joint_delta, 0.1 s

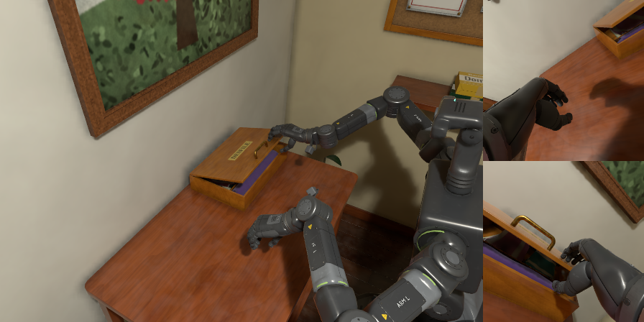R joints 117 47 -118 106 17 -54 98, 668 -220 133, 58 -2 -81, 81 -3 58, 52, tips 15 14 125, 21 81 125, 4 81 126, -13 81 122, -27 83 109. L joints 116 67 -93 127 63 -80 69, 490 270 152, 11 1 -99, -98 -14 -11, 23, tips 15 -28 125, 21 -66 125, 4 -66 125, -12 -66 121, -28 -68 109. Torso joints 184. Camera 237 894 982, 37 -69 -62, -88 -47 0

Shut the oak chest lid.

R501499499500504500498499t500500500i501499500m500499500r500500500l500500500 L500500500500500500500499t500500500i500500500m500500500r500500501l500500501
